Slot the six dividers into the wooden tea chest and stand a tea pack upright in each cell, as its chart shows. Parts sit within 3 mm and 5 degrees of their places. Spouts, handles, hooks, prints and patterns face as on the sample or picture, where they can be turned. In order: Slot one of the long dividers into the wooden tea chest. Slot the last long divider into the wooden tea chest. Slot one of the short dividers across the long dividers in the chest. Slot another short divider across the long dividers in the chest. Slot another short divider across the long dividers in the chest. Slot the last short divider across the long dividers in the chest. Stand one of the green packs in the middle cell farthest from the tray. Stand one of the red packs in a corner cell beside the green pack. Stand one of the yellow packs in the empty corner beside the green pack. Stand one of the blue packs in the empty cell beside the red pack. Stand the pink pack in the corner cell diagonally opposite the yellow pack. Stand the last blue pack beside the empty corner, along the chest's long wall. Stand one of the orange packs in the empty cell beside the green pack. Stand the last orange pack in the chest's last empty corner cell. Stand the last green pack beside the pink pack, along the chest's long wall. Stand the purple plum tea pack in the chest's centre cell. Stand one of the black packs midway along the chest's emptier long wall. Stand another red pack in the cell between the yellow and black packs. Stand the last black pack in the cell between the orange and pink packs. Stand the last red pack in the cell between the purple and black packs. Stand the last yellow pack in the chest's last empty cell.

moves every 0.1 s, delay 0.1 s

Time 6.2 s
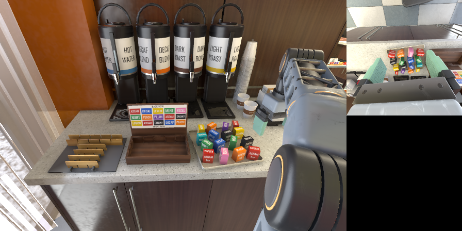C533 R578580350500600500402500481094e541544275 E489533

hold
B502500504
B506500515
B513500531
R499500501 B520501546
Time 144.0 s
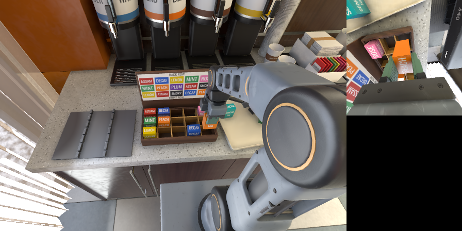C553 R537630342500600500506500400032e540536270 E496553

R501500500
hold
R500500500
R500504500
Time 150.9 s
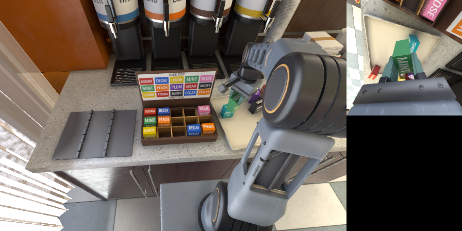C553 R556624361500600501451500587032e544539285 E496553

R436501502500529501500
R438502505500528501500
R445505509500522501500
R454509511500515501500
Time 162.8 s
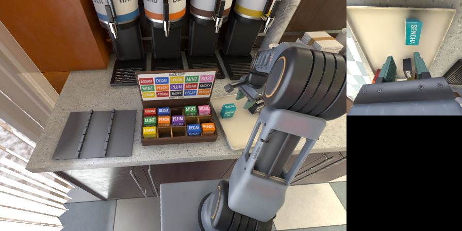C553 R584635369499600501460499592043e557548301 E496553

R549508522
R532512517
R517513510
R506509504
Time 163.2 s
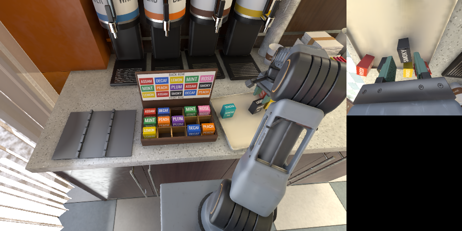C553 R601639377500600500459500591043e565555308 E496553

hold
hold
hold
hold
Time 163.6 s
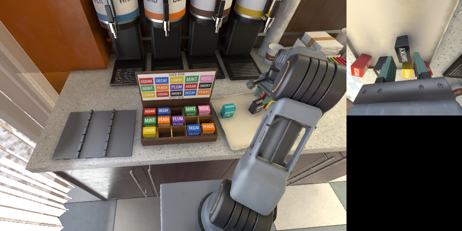C553 R602640378500600501459500591043e565556309 E496553

R500508500
R501516500
R501522499
R501520500500501500487
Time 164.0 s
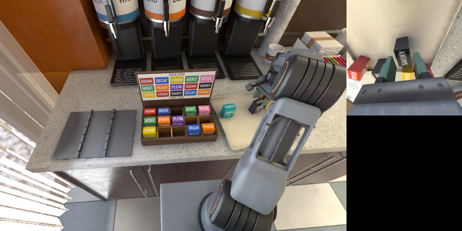C553 R603646377500600501459500591043e566557310 E496553

R500515500
R500508500
hold
hold
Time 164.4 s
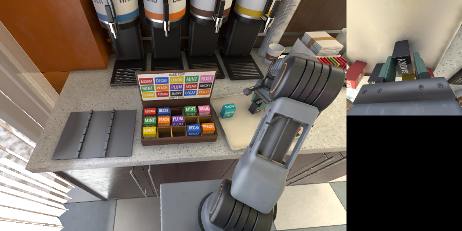C553 R603650377500600500460500592033e567559312 E496553

hold
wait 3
R500493500
R500484500
R500469500
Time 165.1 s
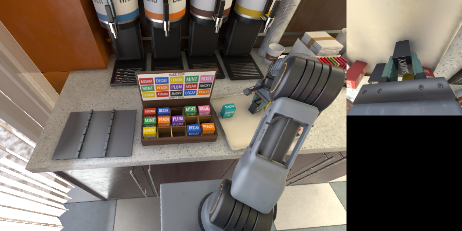C553 R603647377500600500460500592032e567558311 E496553

R500458500
R497457499500499500500
R490462496500496500500
R475471491500488500500
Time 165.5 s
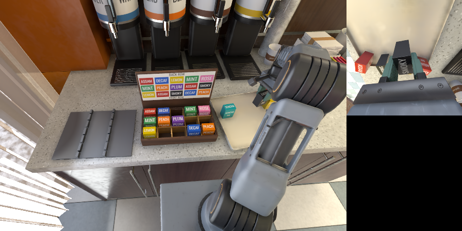C553 R602632377500600501459499591032e563552306 E496553

R459479484500478500500
R450489480499466500500
R448496479499457500500
R450500480499452500500
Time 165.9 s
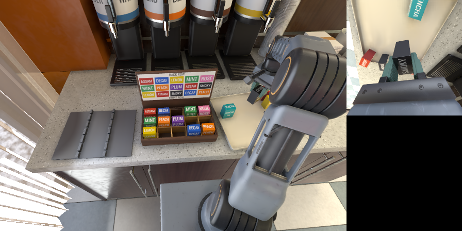C553 R585625371500600500429500570032e553544296 E496553

R451500481500451500500
R451500481500451500500
R451501481499452500500
R452501481499452500500
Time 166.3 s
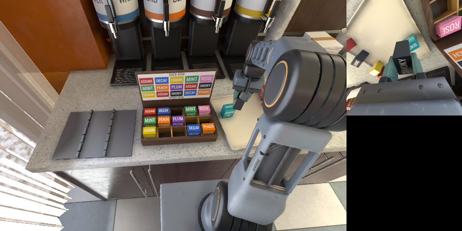C553 R564625363501600501400501507032e545539286 E496553

R452500481499452501500
R452500481499452501500
R452500481500453501500
R451500481500452500500
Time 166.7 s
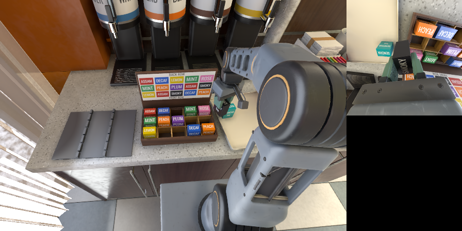C553 R544625355501600500418501442032e541537277 E496553

R452500481499452500500
R451501481499452500500
R449502481499454501500
R449504481500464501500
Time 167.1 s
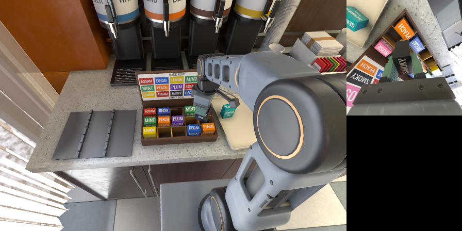C553 R524625347501600500474501403032e538536272 E496553

R453508482500475501500
R467511488500486500500
R483512494499494500500
R494509498
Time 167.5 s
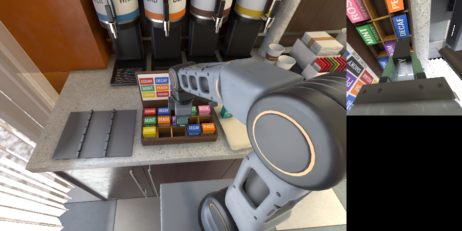C553 R508628340501600501506500400032e536537273 E496553

hold
hold
hold
hold
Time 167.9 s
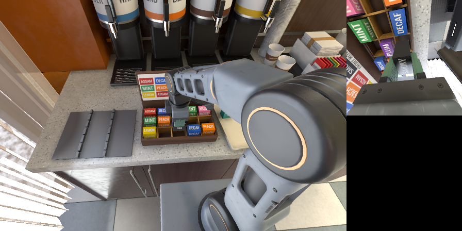C553 R507630340501600500506500400032e536537273 E496553

hold
R500507501
R501515501500500501500
R501524501
R501529500
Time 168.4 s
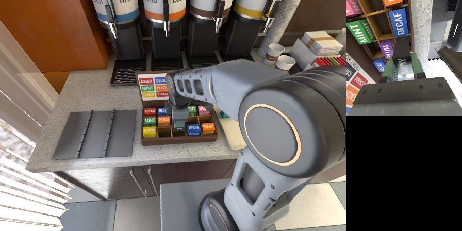C553 R507636340500600500506500400032e535537276 E496553

R500531500
R500528500
R500521499
R500514500501500500506
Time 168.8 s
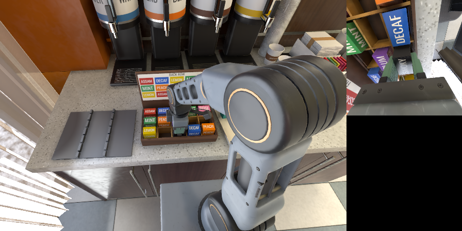C553 R507647340500600500506500400032e532539283 E496553

R500507500
hold
hold
hold
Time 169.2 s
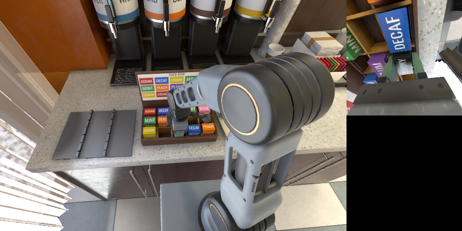C553 R507649340500600501506501400038e531539284 E496553

hold
R500493500
R501486500500500500505
R506477500
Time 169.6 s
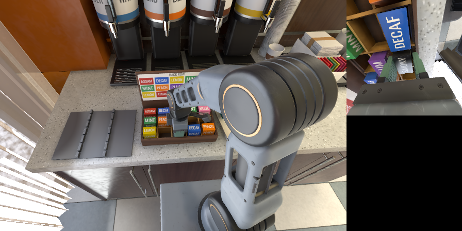C553 R507646340500600501506501400043e532539282 E496553

R514473501500501500500
R530476502500502500500
R547483502499503500500
R558491502499504500500
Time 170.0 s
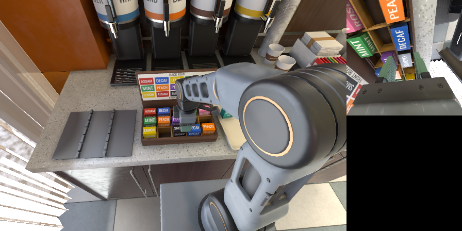C553 R518637341499600500504500400043e537537275 E496553

R564497502500506500500
R566500502500506499500
R566500502500506499500
R565500503500506499500
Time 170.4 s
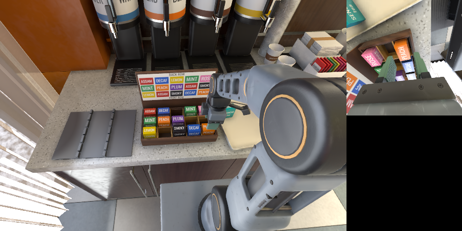C553 R545636342499600500496500400043e541536272 E496553

R566501503500507499500
R566501503500507499500
R567501502500506499500
R567500502500506499500
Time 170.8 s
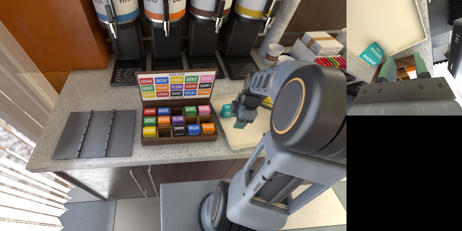C553 R572636343499600501486500401043e547537277 E496553

R566500503500506499500
R565501503500505499500
R565501503500503499500
R567501503
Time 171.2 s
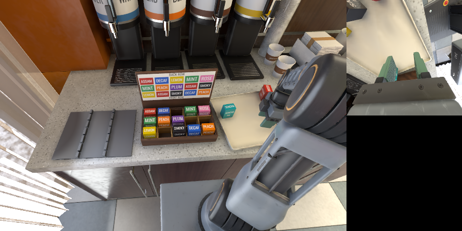C553 R599636344499600501480501402043e557541285 E496553

R566502503
R560505503
R551507502
R534510502
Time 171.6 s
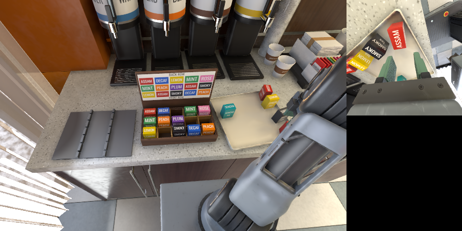C553 R623637344499600501479501402043e570547291 E496553

R519511501
R507508501
hold
R501501500
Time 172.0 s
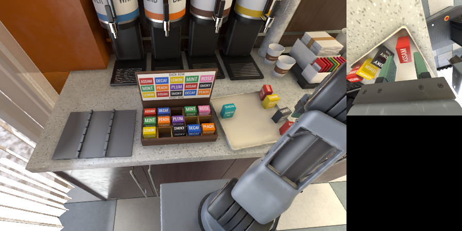C553 R628640345500600501480501402043e573550293 E496553

hold
R500502500
R497509501
R494516502
R496521502
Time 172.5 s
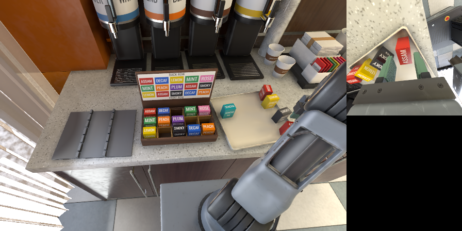C553 R627645345500600501480501402043e574551294 E496553

R498520500500500500487
R500515500
R500508500
hold
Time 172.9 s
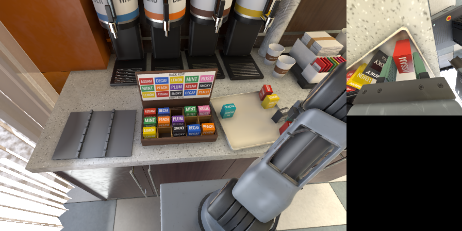C553 R627650345500600501480501402032e576552296 E496553

hold
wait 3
R500494500
R500485500
R500470500
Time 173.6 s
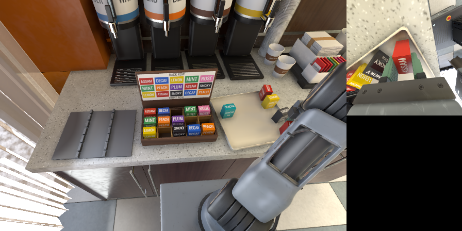C553 R627646345500600501480501402032e575552295 E496553

R499459500
R497457500
R491461499
R474471499
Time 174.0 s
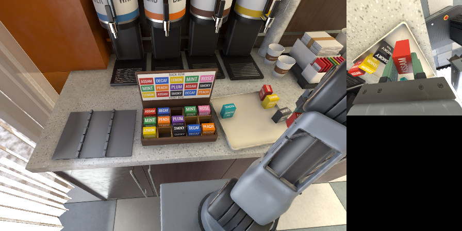C553 R625631345500600501480501402032e569547290 E496553

R457480498
R443489498
R437495497
R434499497499499500500
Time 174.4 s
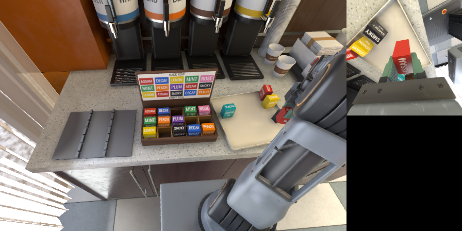C553 R601625344501600501480501402032e556540283 E496553

R433500497499497500500
R433501497500495501500
R433501497500494501500
R433501497500493501500
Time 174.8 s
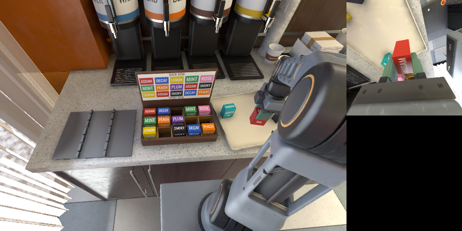C553 R573625343501600500487500401032e545537274 E496553

R433500497500492501500
R433500497500492501500
R434501497500492501500
R432501497500492501500
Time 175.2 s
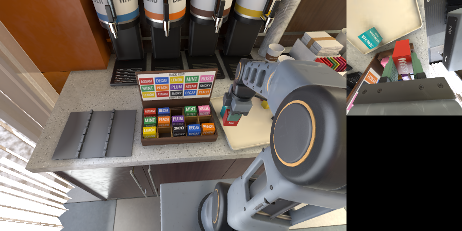C553 R549625342501600500497500400032e541536266 E496553

R433500498500492501500
R433500498500494501500
R433501498500496501500
R433501497
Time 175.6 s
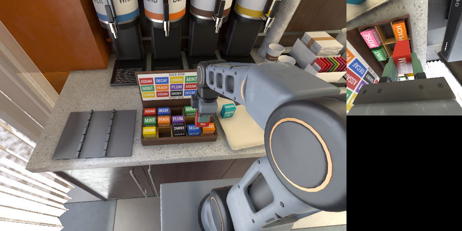C553 R518625340500600500506500400032e540536267 E496553

R433501498
R438504498
R446508498
R464511499
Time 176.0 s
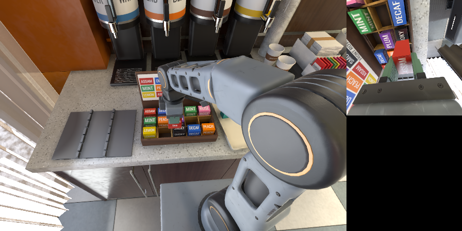C553 R495627339500600500506500400032e534537274 E496553

R481512500
R493508501
hold
R499500500
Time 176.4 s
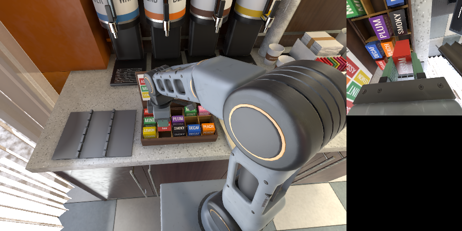C553 R492630339500600500506500400032e532538277 E496553

hold
R500502500
R500508500
R500516499
R499524499
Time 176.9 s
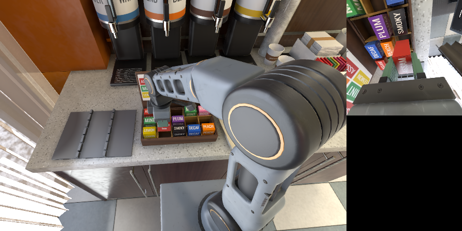C553 R491632339499600500506500400032e531538278 E496553

R499530499
R500531500500499501500
R501528500
R501521500
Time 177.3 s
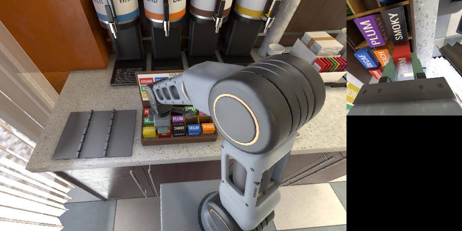C553 R491645339499600500506500400032e527540284 E496553

R500515500500500500506
R500508500
hold
hold
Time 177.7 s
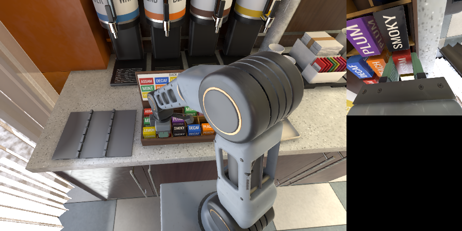C553 R491649339499600500506500400038e525541287 E496553

hold
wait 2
R500494500
R501486500500500500505
R505476501
